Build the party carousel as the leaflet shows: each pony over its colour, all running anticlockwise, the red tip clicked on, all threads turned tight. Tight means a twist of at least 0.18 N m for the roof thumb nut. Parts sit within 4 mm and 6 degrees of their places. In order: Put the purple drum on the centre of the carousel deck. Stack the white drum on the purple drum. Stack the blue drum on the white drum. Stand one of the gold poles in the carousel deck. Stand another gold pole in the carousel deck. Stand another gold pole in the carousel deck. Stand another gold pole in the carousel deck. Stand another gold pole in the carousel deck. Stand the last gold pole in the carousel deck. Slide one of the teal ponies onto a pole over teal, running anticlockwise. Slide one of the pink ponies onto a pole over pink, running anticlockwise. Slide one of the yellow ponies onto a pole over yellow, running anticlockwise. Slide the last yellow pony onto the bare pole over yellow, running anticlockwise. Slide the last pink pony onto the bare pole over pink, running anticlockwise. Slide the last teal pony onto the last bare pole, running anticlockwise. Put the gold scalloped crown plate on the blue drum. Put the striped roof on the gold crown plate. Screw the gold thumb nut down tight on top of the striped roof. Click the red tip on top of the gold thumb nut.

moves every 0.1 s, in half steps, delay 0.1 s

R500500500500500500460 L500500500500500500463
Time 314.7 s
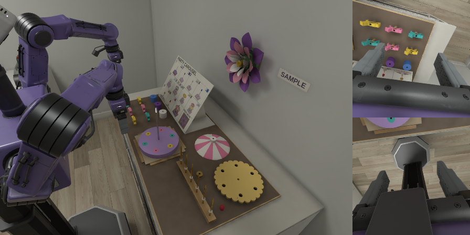C539 R448627401500600500546500411094e450556318 L421625502500600500454500589094e381548432

R511502491500500500460 L508510504498496501500
R530508476500500500460 L523526507498492504500
R559514456500500500470 L541548511493472511500
R587522436e524536437 L557564514486448518500e560536570
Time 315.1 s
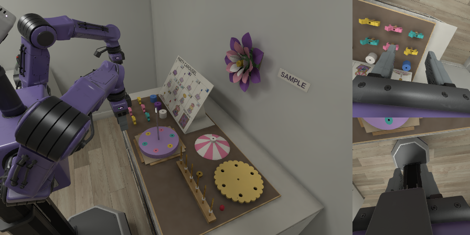C539 R451628398500600500546500411025e451557317 L423628503498600499451500587057e382549433

R606526421500502500500e527548425 L564572513479426525500e567552592
R616530414e525556422 L567572514474414525500
R619532409499504498500e519558424 L566572512467408523500
R621530407e515558432 L566570512465406517500
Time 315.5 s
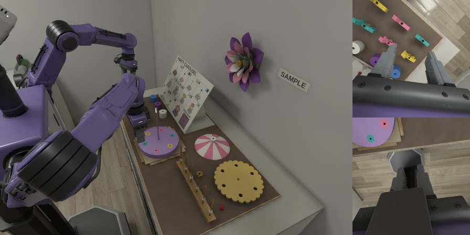C539 R470633384500600501545501411024e455565304 L434640506488598482417500556057e394557448

R621530407499504498500e513556439 L570570511461406513500
R621530407e510556449 L573568511459406507500
R621530407497504500500e509552457 L577568513459406499500
R622532406e510548467 L581566515459406494500
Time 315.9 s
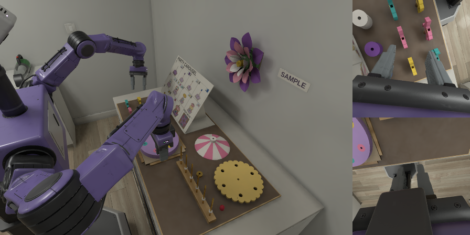C539 R492639368500600501543501410024e458576292 L447653508499589454400499501057e400572468

R622530406e510542477 L583566518463408489500
R622530406499504498500e512538486 L585566520466414483500
R619530409e513532494 L575560520475434484500
R613528414e517526505 L560550519486458488500
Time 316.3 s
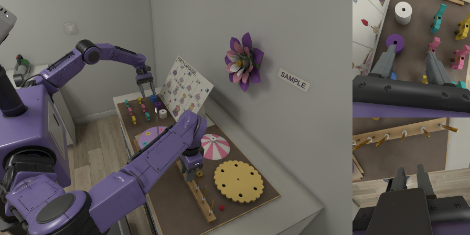C539 R514644351499600500541501409024e460584287 L462666511533576444415499448057e400585480

R595524427e516520510 L540532515495480494500
R572516446e514514512 L521516507499492496500
R545508467
R520502484
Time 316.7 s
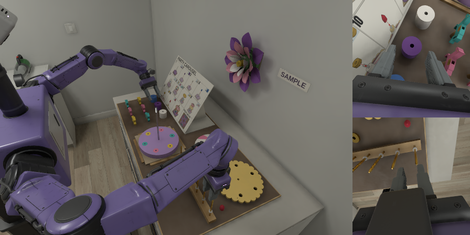C539 R530649339499600500541501409024e463588288 L469671513543572445422499438057e400592484

hold
hold
hold
L510516487
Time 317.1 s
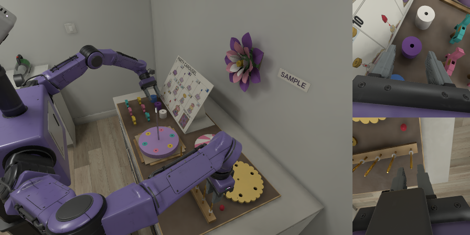C539 R531649337500600500541500409024e463589289 L468671513544572446422500437057e400592484

L519532472
L524544463
L527540466
L518528478
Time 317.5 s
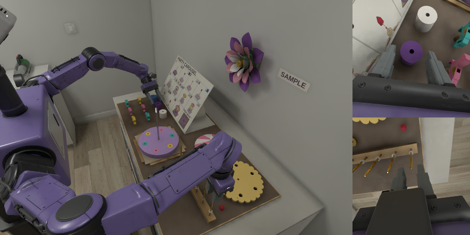C539 R532649337500600500541500409024e463589289 L472677508543572446422500437057e402594482

hold
hold
hold
hold
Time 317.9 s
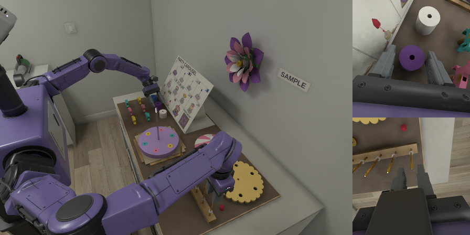C539 R532649337500600500541500409024e463589289 L473679507543572446422500437057e404596481

L500500500500500500460
L500500500500500500460
L500500500500500500460
L500500500500500500490
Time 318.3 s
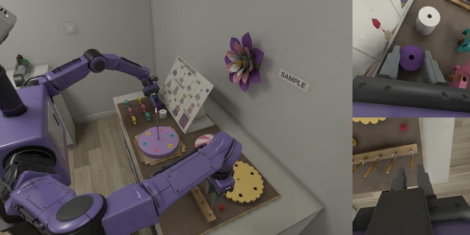C539 R532649337500600500541500409024e463589289 L473679507543572446422500437041e404596481

L499496498500500500490
L499478498500500500490
L499456498
L498432491
L497416480500502500500
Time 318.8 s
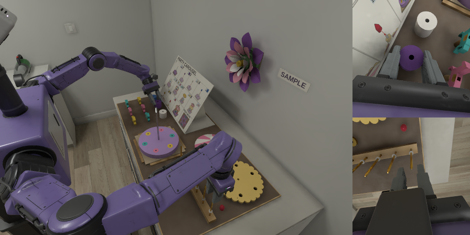C539 R532649338500600500541500409024e463589289 L473675506544572446422500437041e403593481

L499404450500506500500e491420456
L500400423500510500500
L503404398500514500500
L502410384498516501500
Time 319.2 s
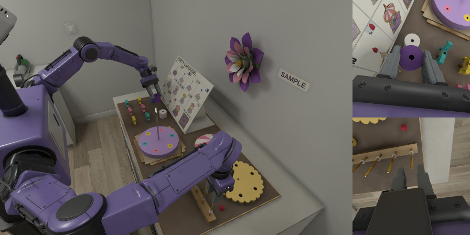C539 R532649338500600500541500409024e463589289 L473658497542572445420501440041e401579474

L503418378498516501500e485428423
L502422376498516501500e484436421
L503422375498516501500e482444422
L503422375498518501500e476450427
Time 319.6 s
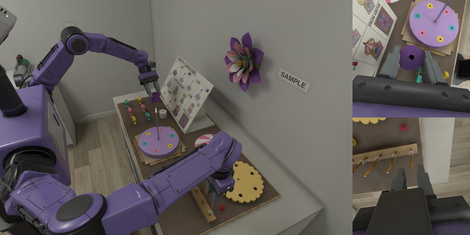C539 R532649337500600500541500409024e463589289 L474643475537572441415500447041e398565460

L503420375500518500500e473456430
L503420378500516500500e471460434
L502422386497514500500e470466440
R500498500 L502428396497510500500e468470459
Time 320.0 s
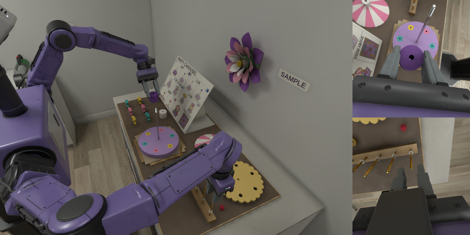C539 R532649337500600500541500409024e463589289 L475628453531572438410500456041e393557447

L502444419e468478479
L502458445498504501500e475484491
L500476472
L501488489
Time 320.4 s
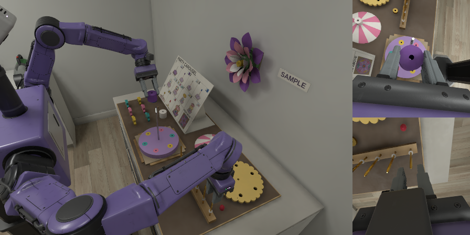C539 R532649337500600500541500409024e463589289 L475619439528572437409500459041e388552441

hold
hold
hold
L506500482
L513502464e502500493
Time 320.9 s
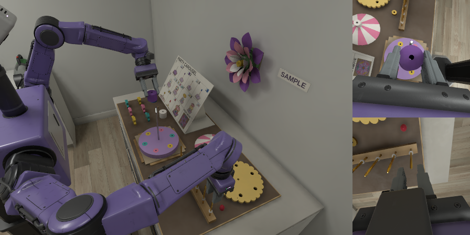C539 R532649337500600500541500409024e463588289 L475618439528572436408499460041e388552441

L520502448e502500496
L522502444e501502502
L518508458e504504505
L511516476e503504508
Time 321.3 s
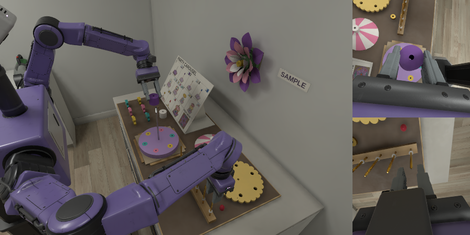C539 R532649337500600500541500409024e463588289 L479618431528572436408499460041e388552440

L505520491e505504506
L500522497e504502505
hold
hold
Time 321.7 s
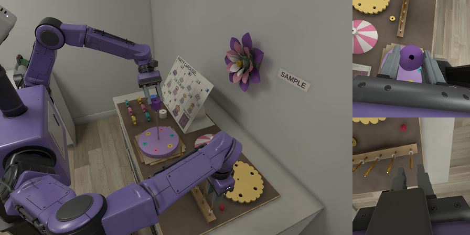C539 R532649337500600500541500409024e463589289 L480621428528572436409499460041e389553441

L500502500
hold
hold
L500522500
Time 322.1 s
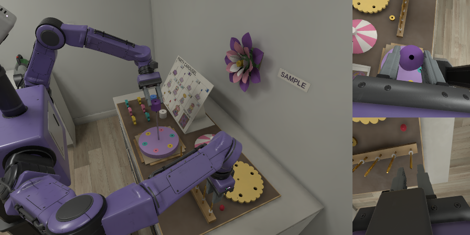C539 R532649337500600500541500409024e463588289 L480622427528572436408499460041e389553441

L500548500
L500580500
L501598502e534526504
L500612500e538532516
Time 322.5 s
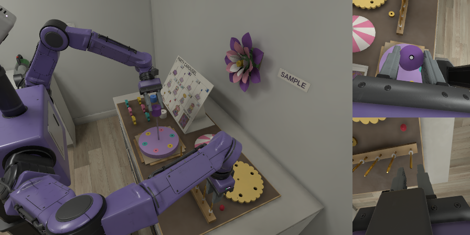C539 R532649337500600500541500409024e463588289 L480632427528572436408499460041e392555442

L500614500e538538529
L500616500e540542532
L501614502e543546525
L500606500e542548518
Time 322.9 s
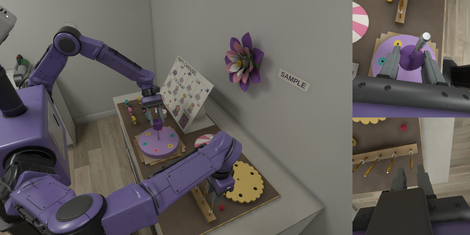C539 R532649337500600500541500409024e463589289 L480653427527572436408499460041e399561447

L500594500e537546514
L500568500
L498544501
L498520501
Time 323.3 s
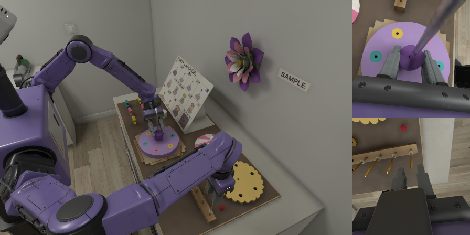C539 R532649337500600500541500409024e463589289 L480669427527572436408499460041e406570450

hold
L500500500
hold
hold
L500500500500500500516
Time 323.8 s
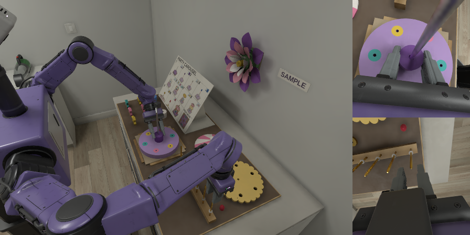C539 R532649337500600500541500409024e463589289 L480670427528572436409499460041e407571450

hold
hold
hold
L496490508
L490476523
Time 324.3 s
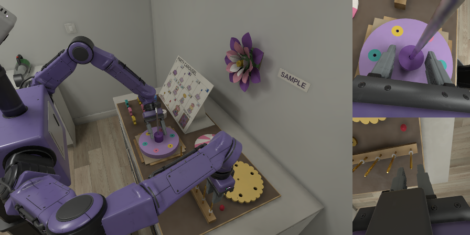C539 R532649337500600500541500409024e463589289 L480670427528572436409499460057e407571450

L482456542
L476440560
L476440585e465472527
L481458612e477490541
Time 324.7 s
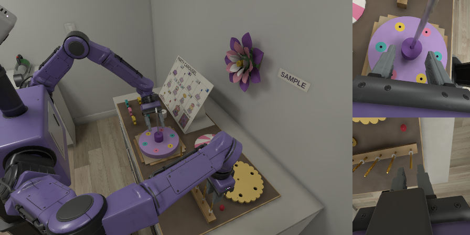C539 R532649337500600500541500409024e463589289 L477662436528572436409500459057e403567453

L490484630500500500500e491516556
L499506644e502538570
L504524647e509556572
L505530649
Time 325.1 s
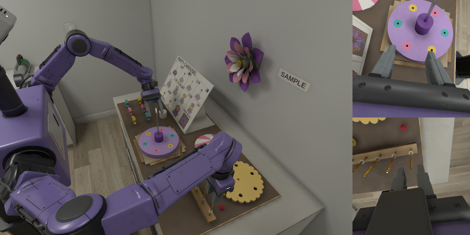C539 R532649337500600500541500409024e463589289 L476659459528572436409500459057e400568462

L508534642
L508536636
L511538614
L512540583502498499500
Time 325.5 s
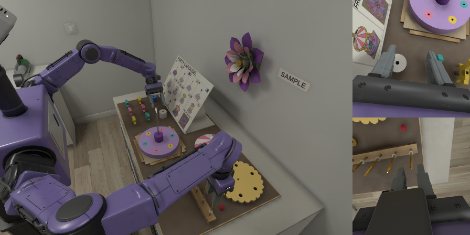C539 R532649337500600500541500409024e463589289 L477665485528572436408499460057e402582476

L514544537
L519548492
L521550465
L521546458
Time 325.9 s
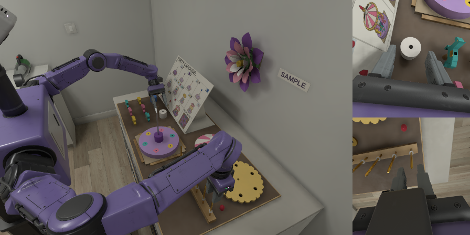C539 R532649338500600500541500409024e463589289 L479674491528572436409500459057e404595481

L514534469
L509518483
hold
hold
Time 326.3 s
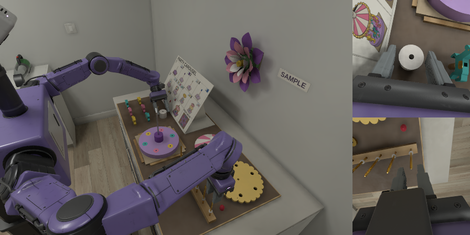C539 R532649337500600500541500409024e463589289 L482679486529572437409500459057e406598479

hold
L500500500500500500460
L498500501500500500460
L498500501500500500460
L498498501500500500490
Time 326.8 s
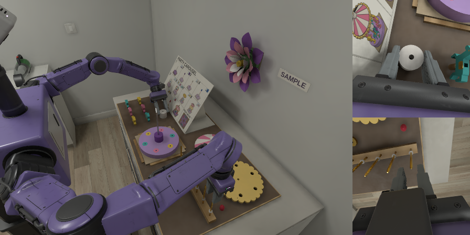C539 R532649337500600500541500409024e463589289 L482679486529572437409500459043e406598479

L500488500500500500490
L499468498500500500490
L499446496e494460489
L499424493500502500500e492450486
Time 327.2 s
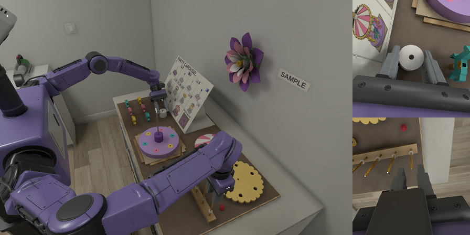C539 R532649337500600500541500409024e463589289 L482677486529572437409500459043e406596479

L497408477500506500500e488436479
L496396452500510500500
L493392429500514500500
L491394411498516501500
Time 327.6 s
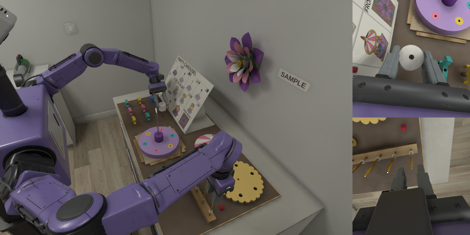C539 R532649338500600500541500409024e463588289 L481662482527572436408501461043e404585475

L489398399498518501500
L490402393498520501500
L491404395500520500500e479440445
L489404396500520500500e479446445
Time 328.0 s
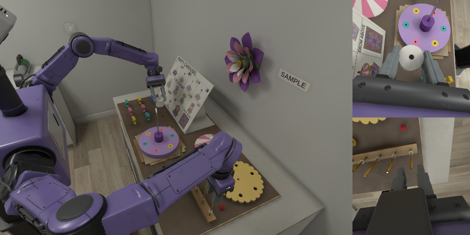C539 R532649337500600500541500409024e463588289 L480643465521572434404501471043e400570467

L490406401500518500500e478454449
L491410408498516501500e478462456
L493422424
L495440445497506500500
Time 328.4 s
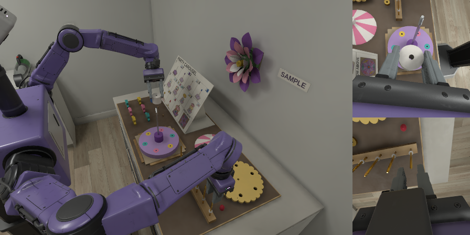C539 R532649337500600500541500409024e463589289 L478626447513572432402501481043e396561457

L497462467
L498482484
hold
hold
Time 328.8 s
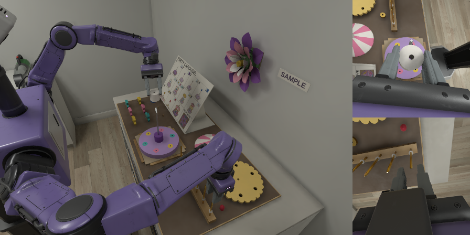C539 R532649337500600500541500409024e463588289 L478618440512572431401501484043e393558454

hold
L504500482
L507500464
L511502446
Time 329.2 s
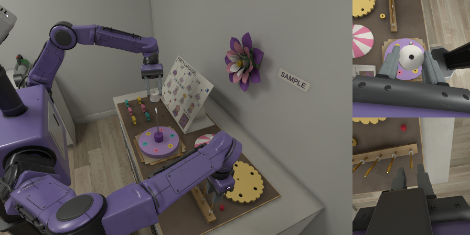C539 R532649338500600500541500409024e463588289 L478618438512572431401501484043e393558453

L510504441
L508510453
L505516473
L503520490
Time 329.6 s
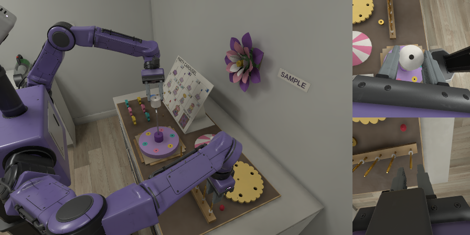C539 R532649337500600500541500409024e463588289 L480619428512572431401501484043e394557449

L500520497
L500514500
hold
hold
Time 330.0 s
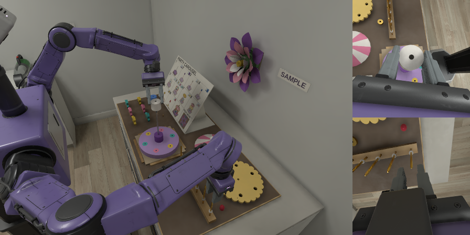C539 R532648337500600500541500409024e463588289 L480622428512572431401501484043e395558448

hold
hold
L498524501
L498550501e515512493
L501584502e525522493
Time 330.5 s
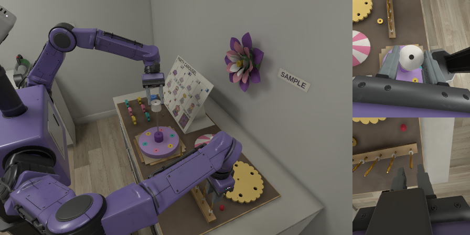C539 R532649337500600500541500409024e463588289 L480624428512572431401501484043e395558448

L501602502
L500616500
L501618502
L498610501
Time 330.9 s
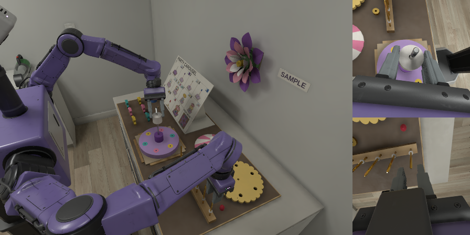C539 R532649337500600500541500409024e463589289 L480643427511571431401500484043e401563448

L498598501e534540501
L500572500
L500548500
L500522500
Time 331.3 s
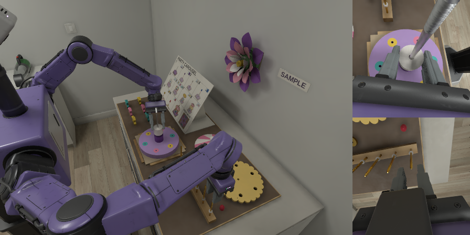C539 R532649337500600500541500409024e463589289 L480660428511571431401500484043e407571449

hold
hold
hold
L500500500500500500514
hold
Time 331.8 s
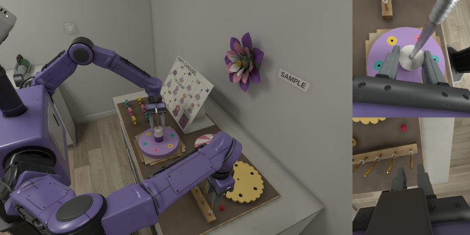C539 R532649337500600500541500409024e463589289 L480661428512572431401501484043e408572450

hold
hold
L500496503
L497484515
L494466535
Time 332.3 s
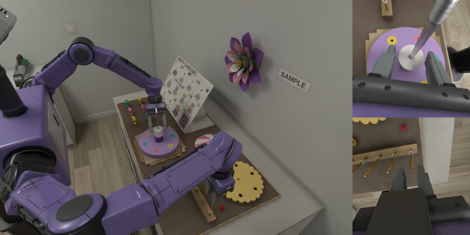C539 R532649337500600500541500409024e463589289 L480661428512572431401501484057e408572450

L489444560
L484428584500498500500
L480434610500492500500e465476543
L476452628500486500500e467486549
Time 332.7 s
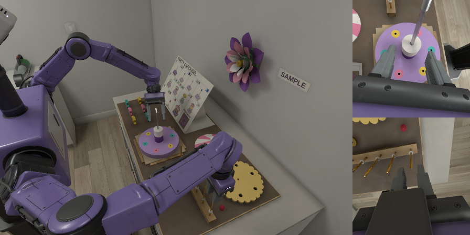C539 R532649337500600500541500409024e463589289 L478651439513572431401501483057e404568454

L473482641500480500500e473498557
L473504644500478500500e477510561
L472524645501476502500e482520565
L470534643501474502500e485530565
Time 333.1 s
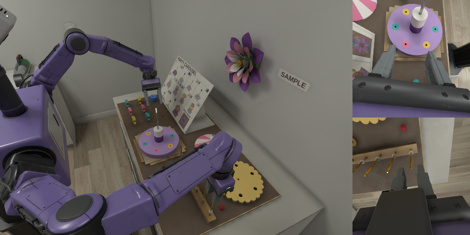C539 R532649337500600500541500409024e463589289 L473648465521572433404501471057e398567464

L472542642500474500500e487538564
L473546641500474500500
L473548641500474500500
L471548640501472502500
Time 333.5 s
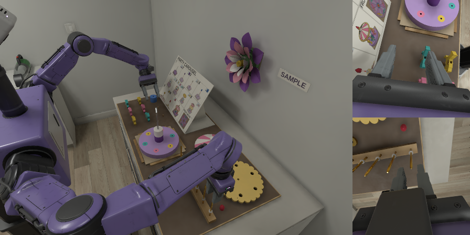C539 R532649337500600500541500409024e463589289 L468655491531572437410500456057e396574476

L471548640500472500500
L472550639500474500500
L474550632500478500500
L476548621502484499500
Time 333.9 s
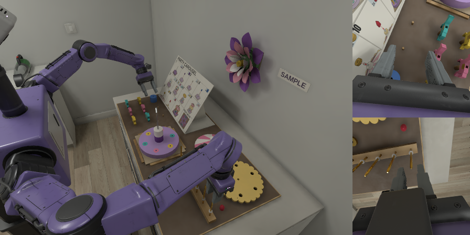C539 R532649337500600500541500409024e463589289 L463664516540571443419500442057e392586488

L482538596502490499500
L486528567502494499500
L494516535
hold
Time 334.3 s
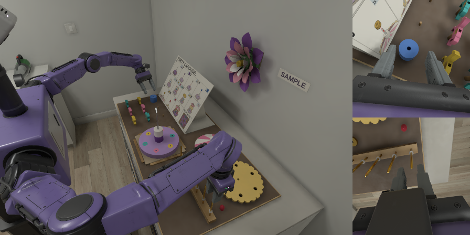C539 R532649338500600500541500409024e463589289 L459671533544572446422500437057e390604496

hold
hold
hold
L510516487
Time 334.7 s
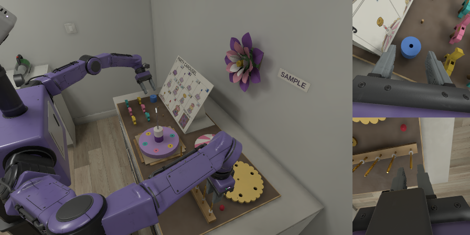C539 R532649337500600500541500409024e463589289 L459671533544572446422500437057e390608496

L521532475501500502500
L528542465
L528540468
L517528479
